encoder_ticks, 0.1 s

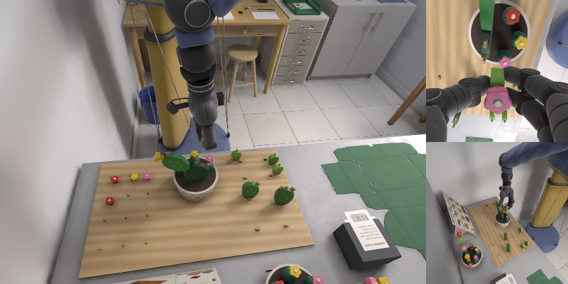R joints 105 25 113 125 65 -5 5, 294 -697 248, 10 6 -99, -47 88 1, 10, tips 0 -17 176, 15 15 178, -15 15 178. Torso joints 895. Base. Camera 411 -1127 740, -15 65 -75, 96 28 4
3242,2336,3331,3474,2787,1988,2102,10,0,-17,176,15,15,178,-15,15,178,895,0,0,2048

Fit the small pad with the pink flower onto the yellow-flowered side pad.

3269,2388,3269,3465,2824,2037,2072,0,0,2,167,15,0,171,-15,0,171,894,0,0,2048
